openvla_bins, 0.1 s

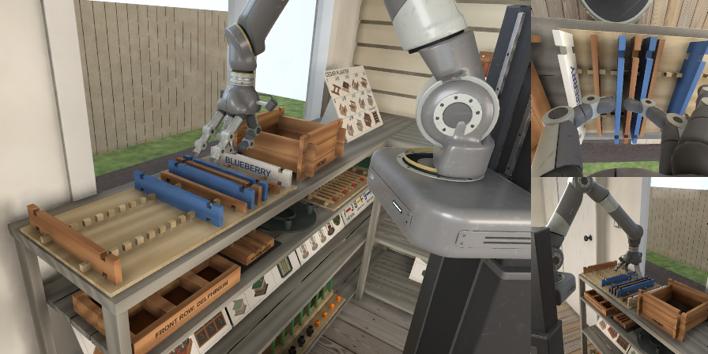R -73 -68 998, -9 93 35, -58 24 -78, 12, tips 0 -18 158, 30 124 157, 0 17 161, -30 124 157. Base. Camera 448, 6 -92 -39

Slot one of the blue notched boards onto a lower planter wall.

127 132 129 128 127 128 21 128 128 128 128 128 128 128 128 128 128 128 128 128 128 128
